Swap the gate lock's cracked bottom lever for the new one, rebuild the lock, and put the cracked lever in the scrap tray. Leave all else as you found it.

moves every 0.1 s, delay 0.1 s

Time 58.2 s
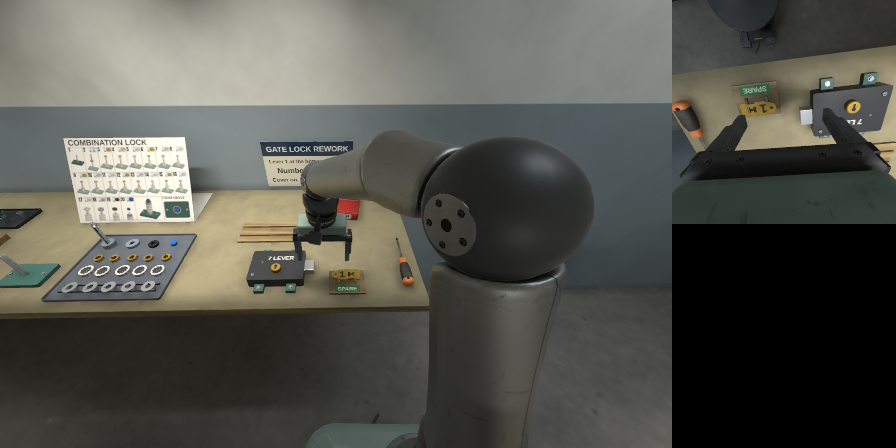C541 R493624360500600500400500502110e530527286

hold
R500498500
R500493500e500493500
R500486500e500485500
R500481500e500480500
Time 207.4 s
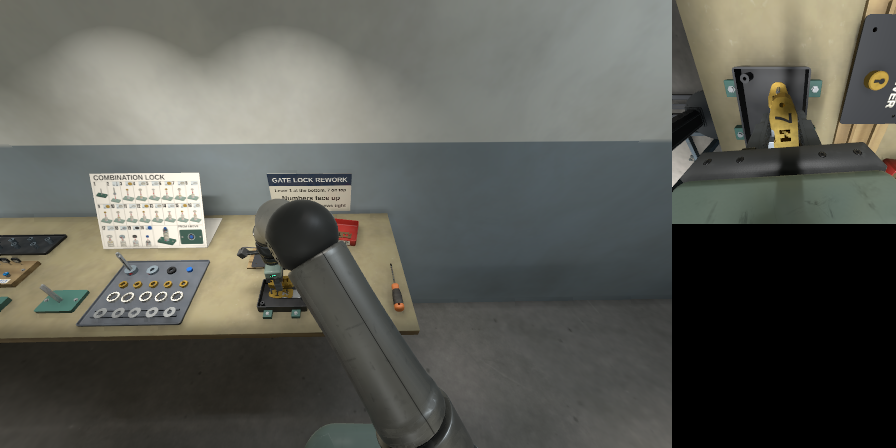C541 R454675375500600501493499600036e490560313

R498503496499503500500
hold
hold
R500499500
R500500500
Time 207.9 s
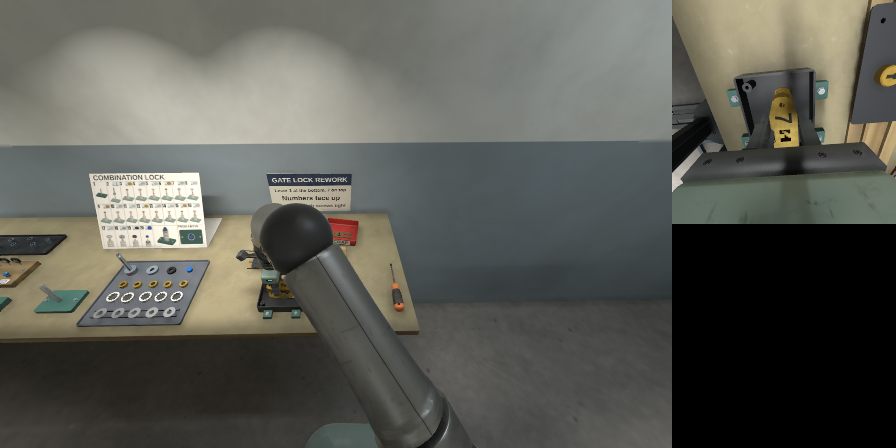C541 R453677373500600500499500600036e488561313

R500503500e501502503
R500506500e501503504
R500508500e499505504
R500510500e497506503
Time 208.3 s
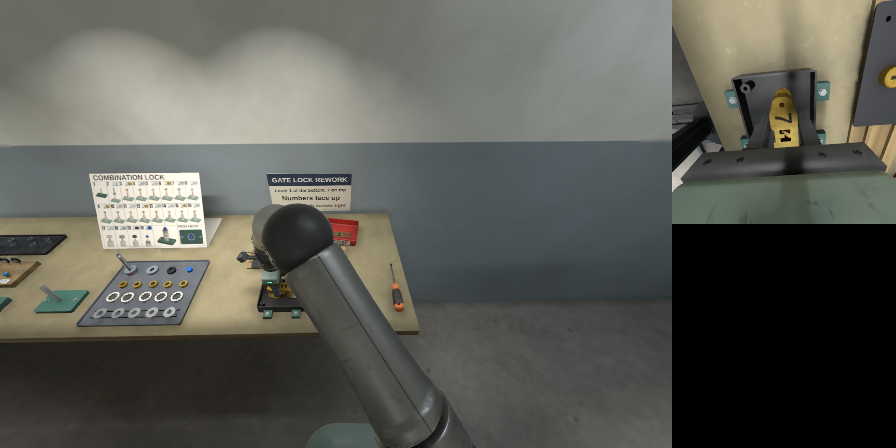C541 R453680373500600500499500600036e488562314

R500510500e497506503
R500509500e498505503
R500505500e499503502
Re499501501
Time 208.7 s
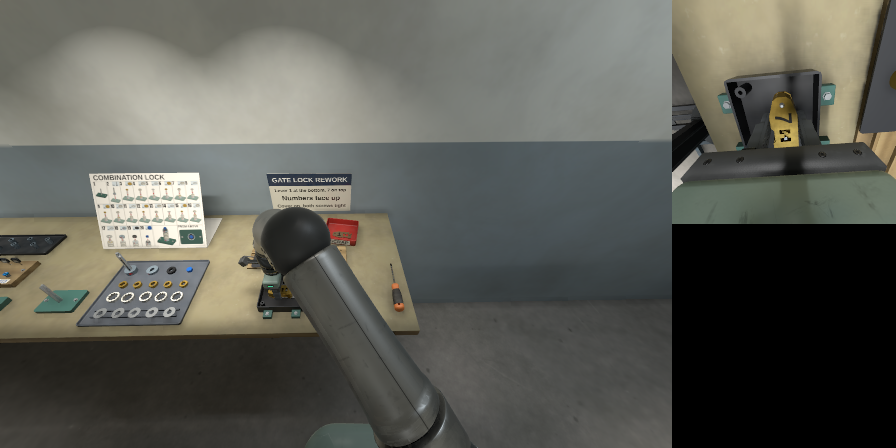C541 R453684373500600500499500600036e487564315

R500499500
hold
R500500500501500500512
hold
hold
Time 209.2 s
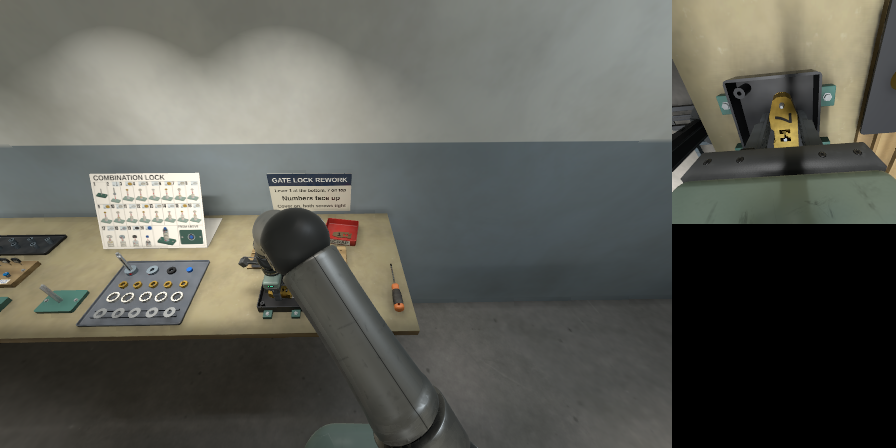C541 R453684374500600500499500600048e486565315

hold
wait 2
R500498500
R500486500
R499473502
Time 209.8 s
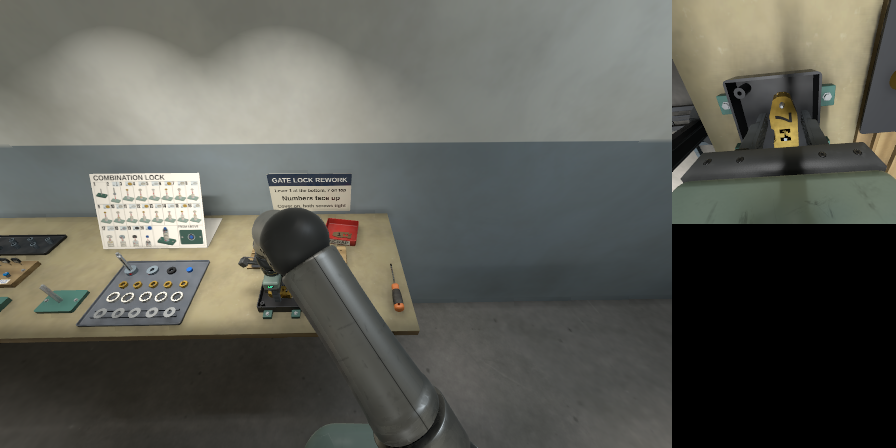C541 R453684373500600501499499600048e486564315

R496466513
R492466527
R488473540499499499500
R485483547
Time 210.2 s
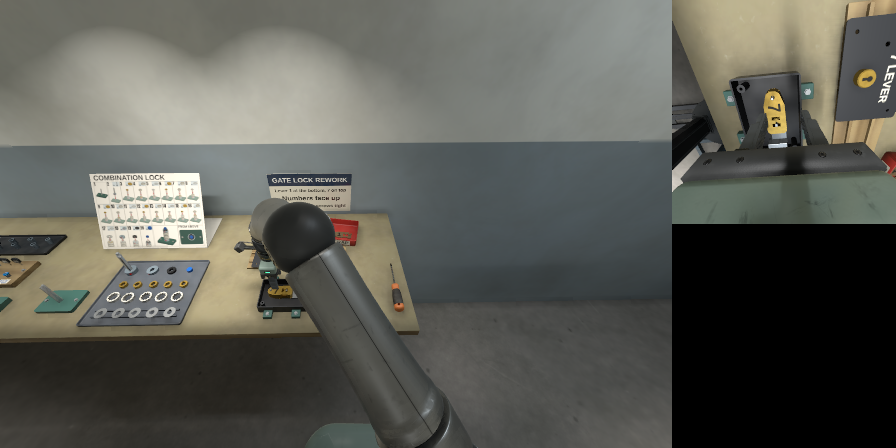C541 R451669382500600501499499600048e488564316

R484492550500500500500
R485498548
R487500542
R489501534
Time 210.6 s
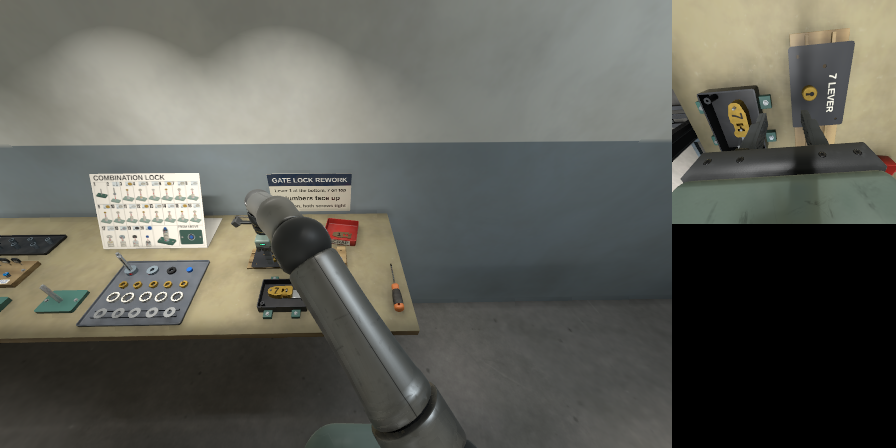C541 R444666403501600500498500600048e487585328

R493500521
R497500509
hold
hold
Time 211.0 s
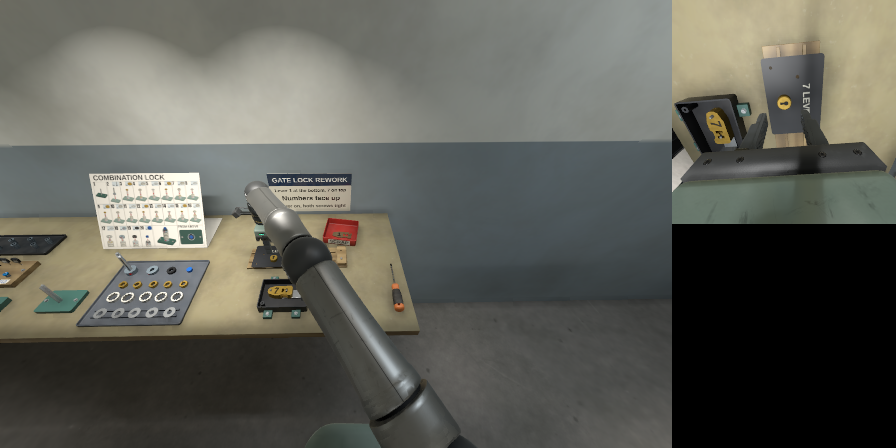C541 R442666410500600500498500600048e487596332

R499515500
R499530500
R499534501
R500527500
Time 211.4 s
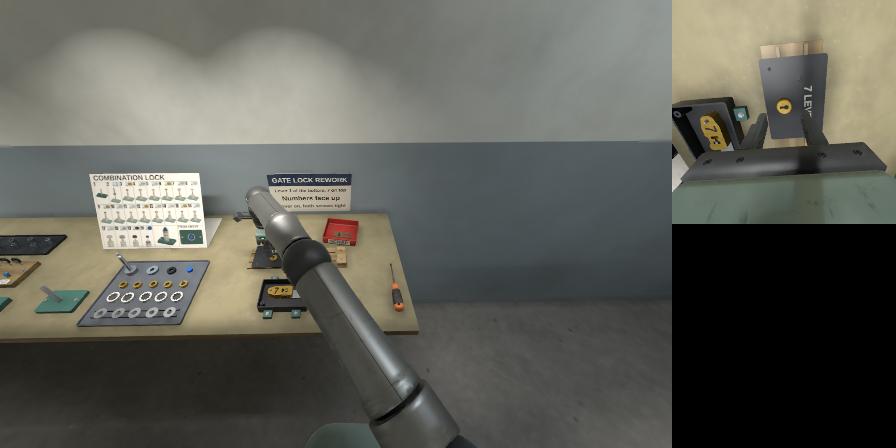C541 R442672410500600500498500600048e487599333

R500519500
R500514500
R500507500
R500502500
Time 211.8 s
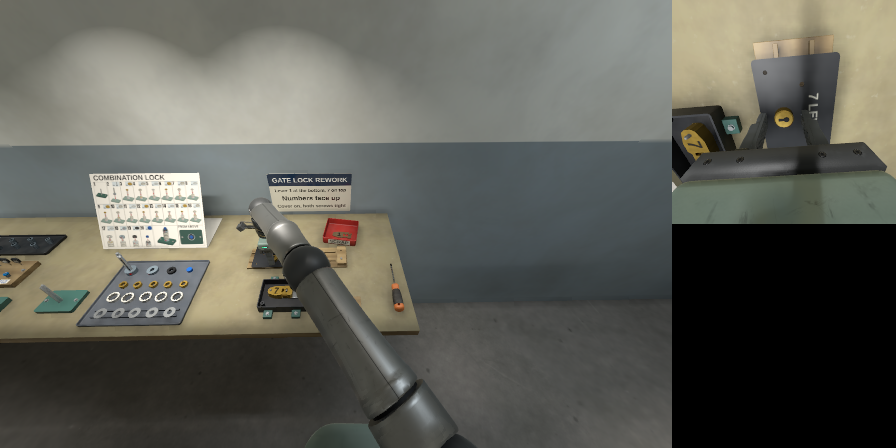C541 R442682410500600500498500600048e486604334

hold
hold
R500500500500500500460
R500500500500500500460
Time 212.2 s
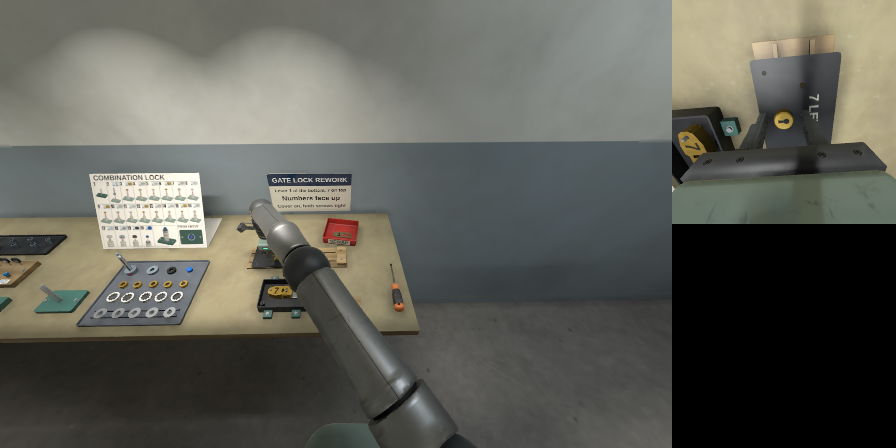C541 R442682410500600500498500600046e486604334

R500500500500500500470
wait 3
R500499500
R500495500
R500489500
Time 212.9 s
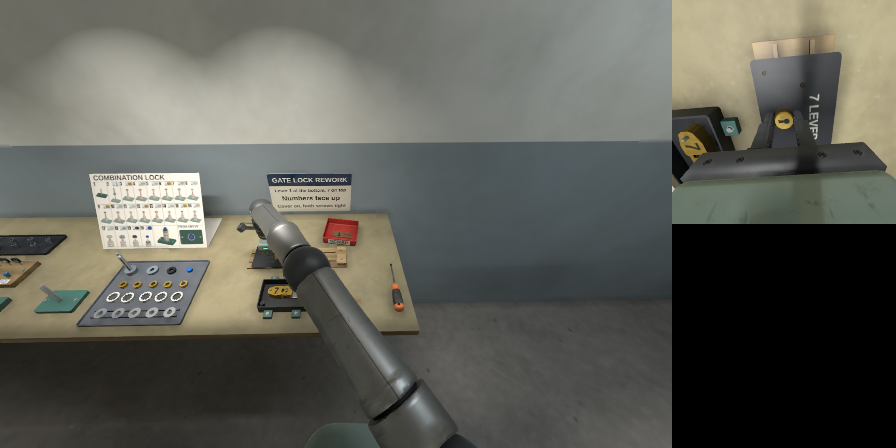C541 R442682410500600500498500600028e486604334

R500485500
R500486500
R500490500
hold
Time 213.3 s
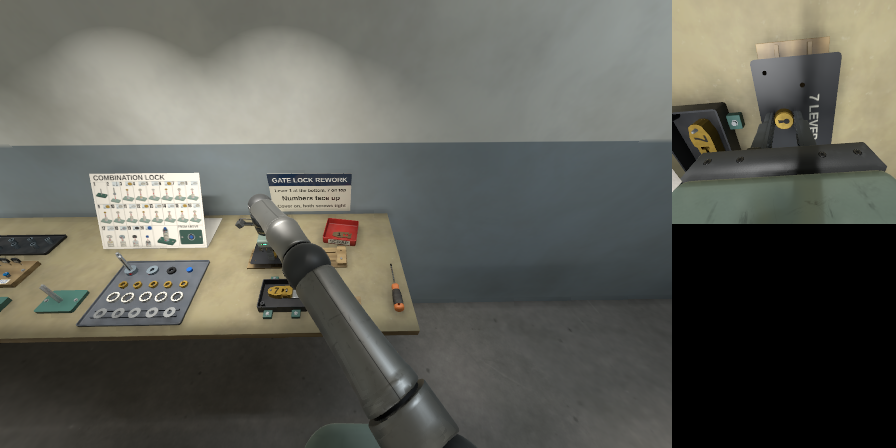C541 R442677410500600500498500600028e486601333

hold
hold
R503490491
R507483479
R512483465
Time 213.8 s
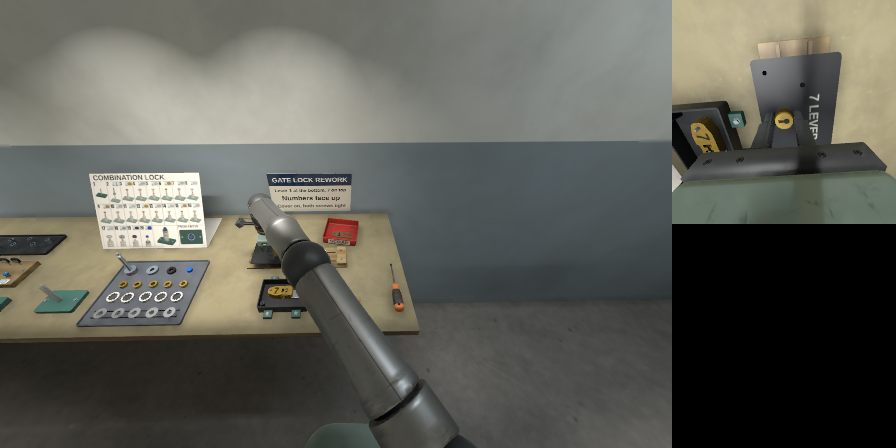C541 R443674407500600500498500600028e486590329

R517492457
R518496452500500500500
R519497449
R519499449
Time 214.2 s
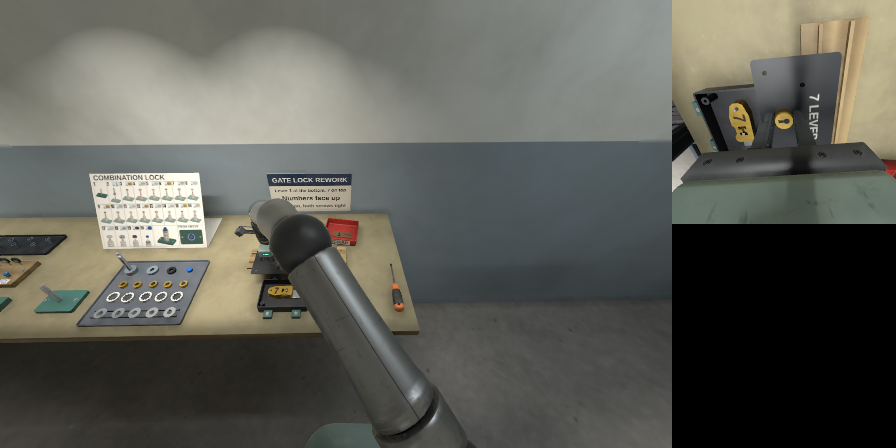C541 R450671388499600501498499600028e488565317

R519501451
R516506461
R511510472
R505508485
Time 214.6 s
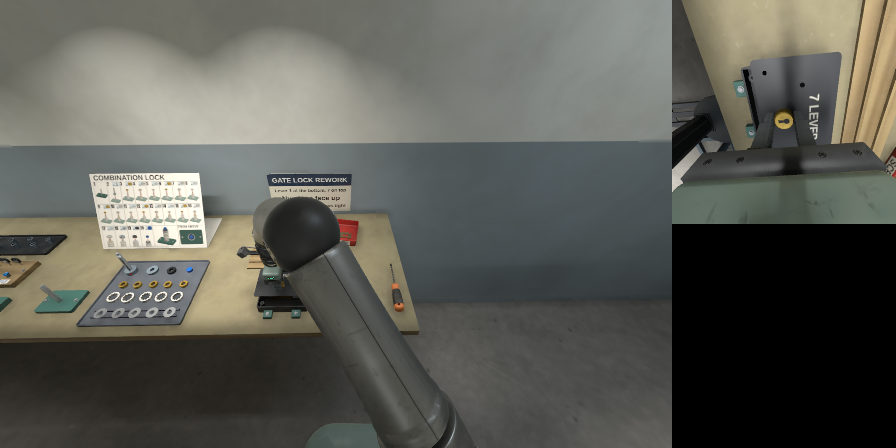C541 R457673369500600501498499600028e490555309

hold
R500499499
hold
hold
hold
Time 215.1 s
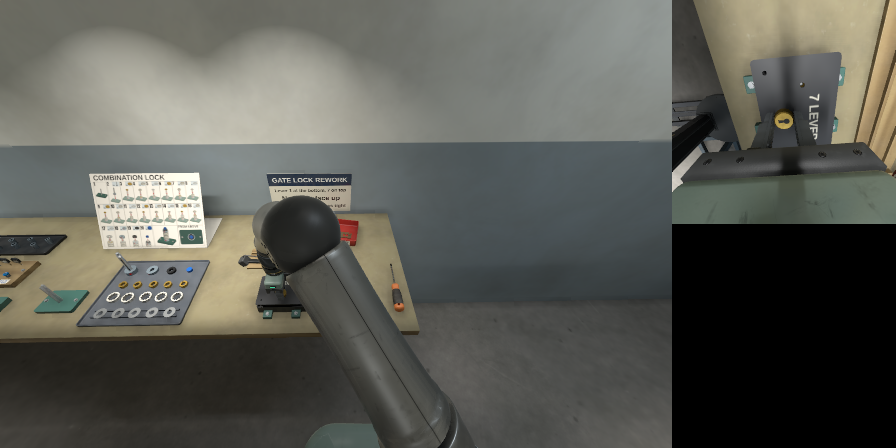C541 R458675367500600500498500600028e490555308

R500500500
R500502500
R500504500
R500505500
R500506500
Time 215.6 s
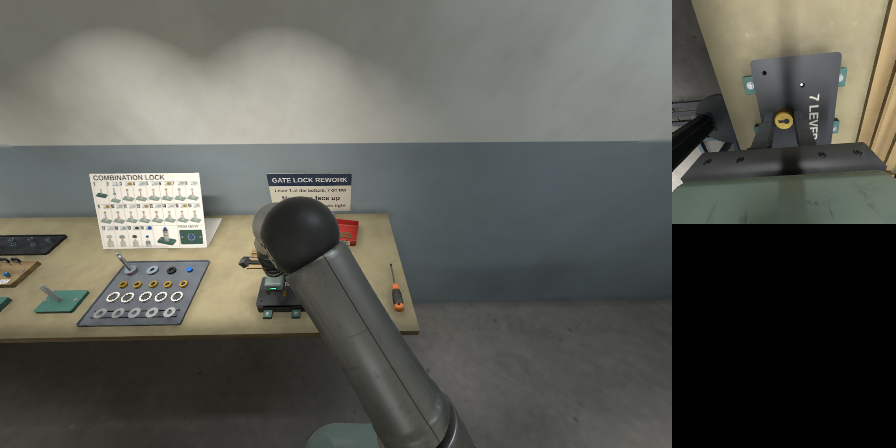C541 R458677367500600500498500600028e490555309

R500504500
hold
hold
R500501500500500500521
hold
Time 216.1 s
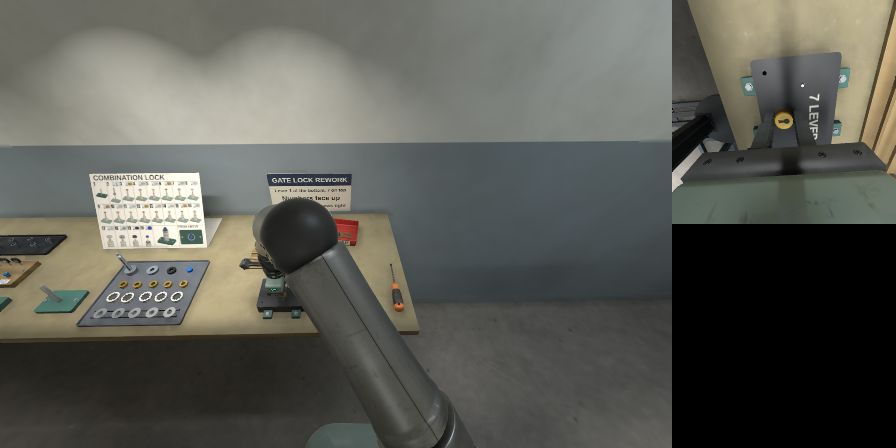C541 R458678367500600500499500600028e489556309

hold
hold
hold
hold
R500496500
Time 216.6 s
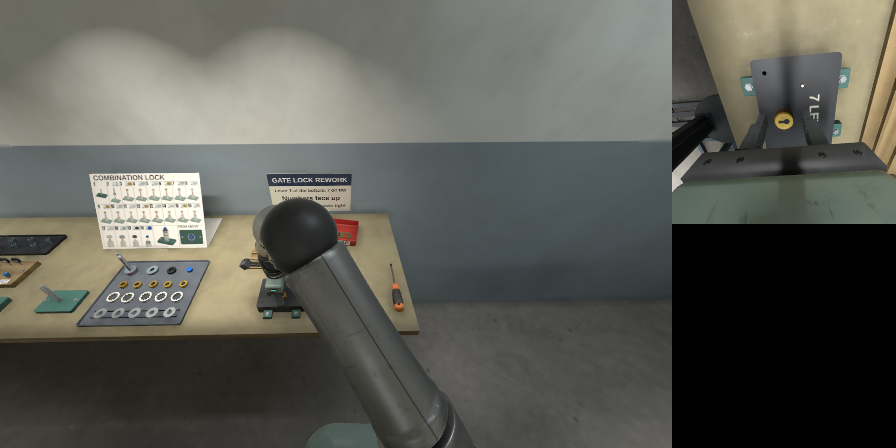C541 R458678367500600500498500600049e489557310

R500486500
R506480505500500500497e511489498
R519482516
R531487529500500500495
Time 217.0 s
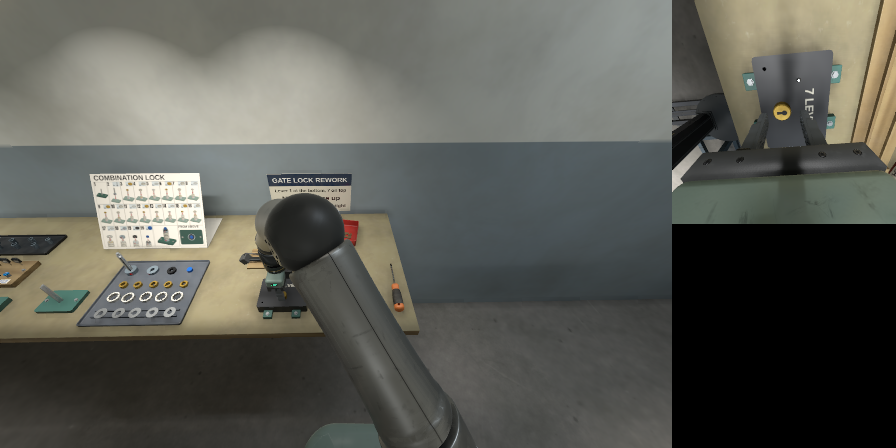C541 R460672368500600500498500600046e491554309

R539494535
R542498538500500500494
R543500540
R543500540500500500494
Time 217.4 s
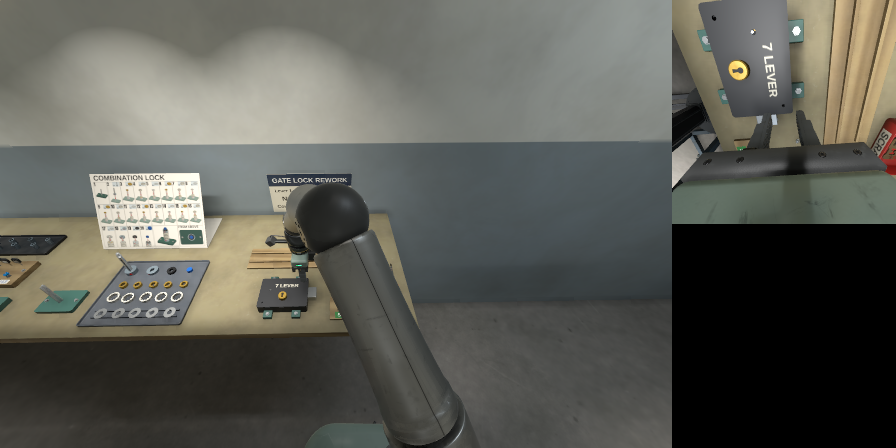C541 R477670384500600500498500600035e500555316

R544500539
R543501539500500500495
R542503538
R536506533
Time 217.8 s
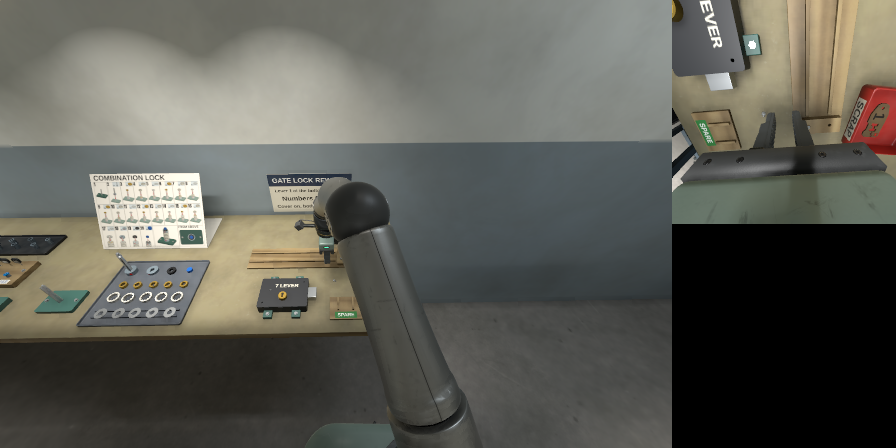C541 R499670403500600500498500600024e512563328

R526512524
R516514515
R507508507
hold
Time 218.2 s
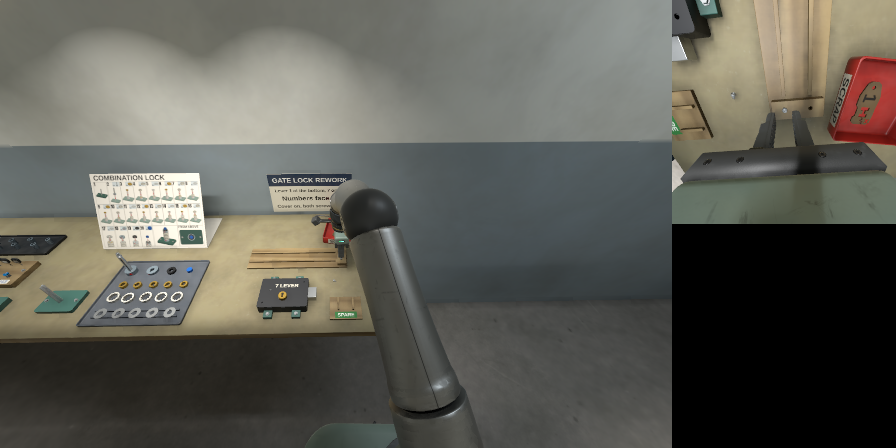C541 R507675410500600500498500600024e515568334

hold
hold
R500509500
R501518499
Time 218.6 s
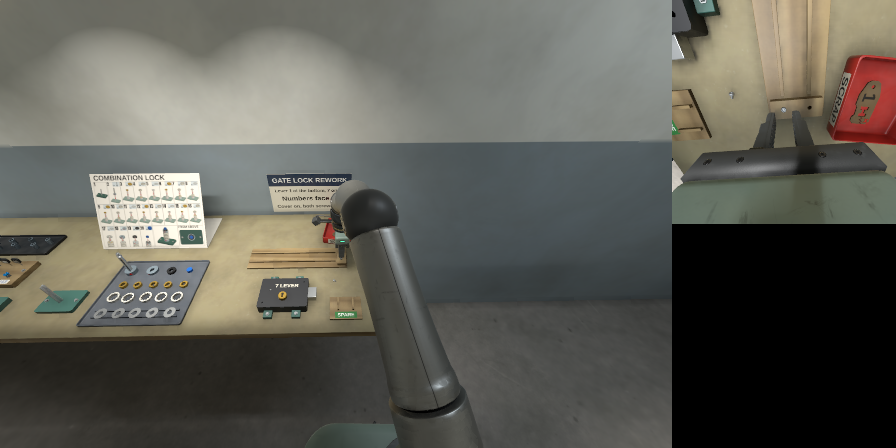C541 R507676411500600500498500600024e515570335

R501519499
R500514500
R500507501
R500502500
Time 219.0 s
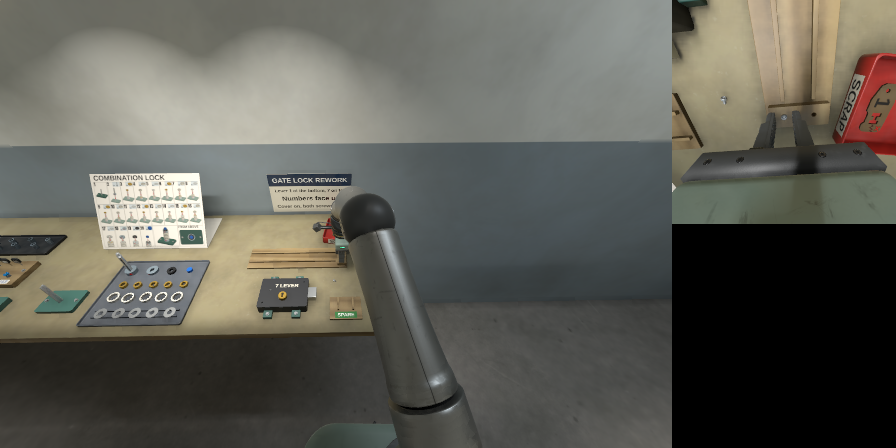C541 R507682410500600500498500600024e515572336

hold
hold
R500500500500500500477
hold
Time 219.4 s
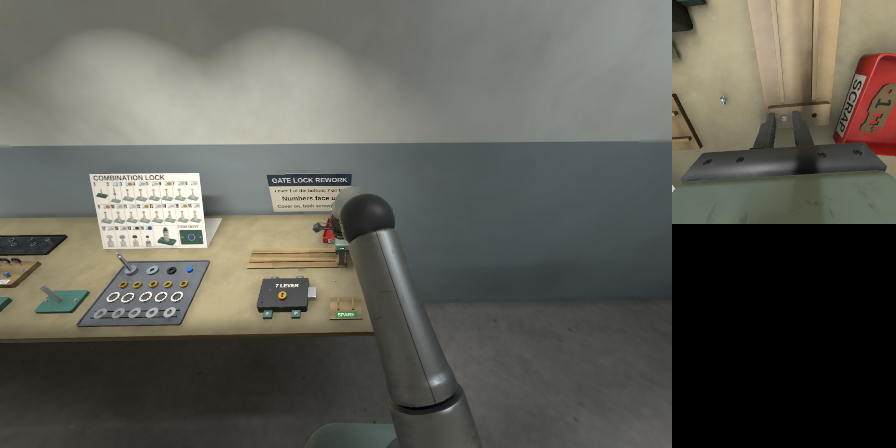C541 R507683410500600500498500600024e515573336

hold
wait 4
R500496500
R500492500
R500489500
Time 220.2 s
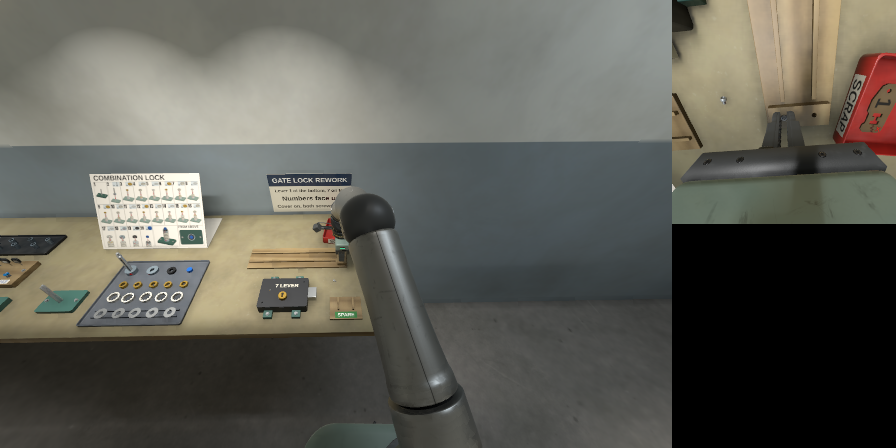C541 R507682410500600500498500600008e515572336

R500488500
R500492500
hold
hold
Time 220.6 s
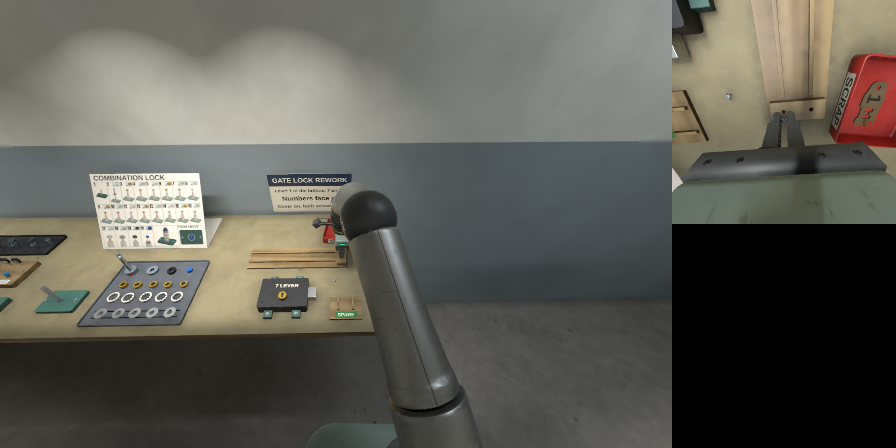C541 R507678410500600500498500600008e515570335

R491489493
R480479485
R467480475
R457489467
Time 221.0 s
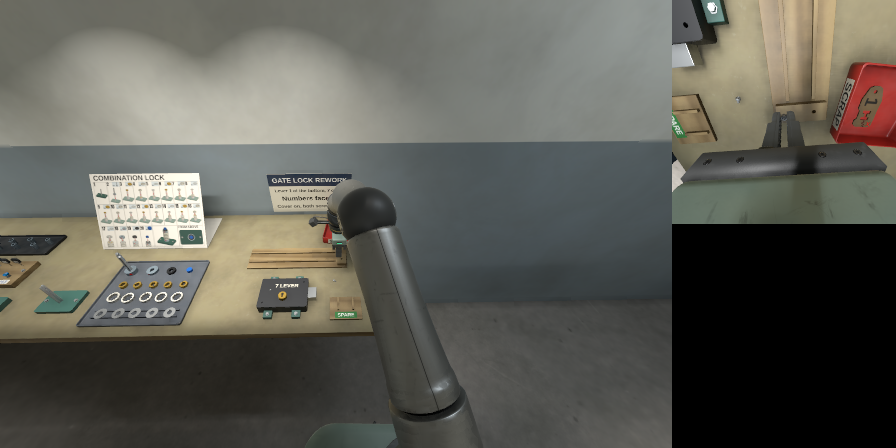C541 R503673407500600500498500600008e513566331

R452495463
R451498462
R451500462
R450500462
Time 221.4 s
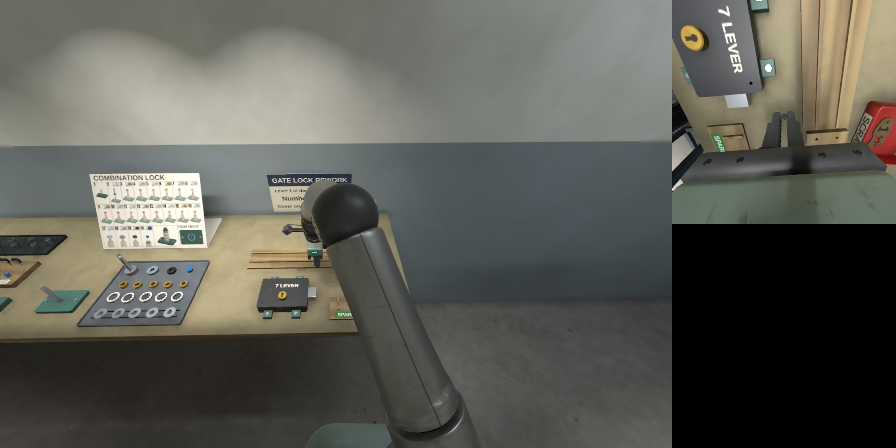C541 R482670392500600500498500600008e503558321

R450500463
R451500463
R452501462
R454502464e482499482
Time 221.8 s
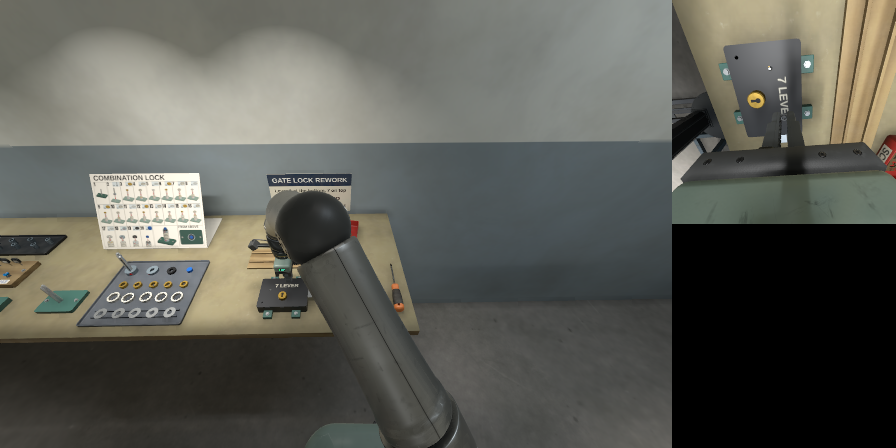C541 R460670375500600500498500600008e492556311

R462504471
R473507480
R485506489
hold
